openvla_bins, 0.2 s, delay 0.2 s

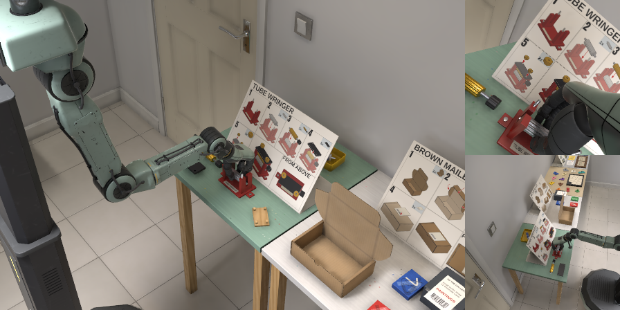R 16 65 2088, 0 75 66, 76 -43 49, 20, tips 20 34 149, 31 74 150, 8 73 149, -13 51 67. Base. Camera 1479, 0 -75 -66

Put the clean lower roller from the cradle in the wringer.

128 128 128 128 129 127 12 127 129 128 128 128 128 128 129 129 128 128 128 128 128 128
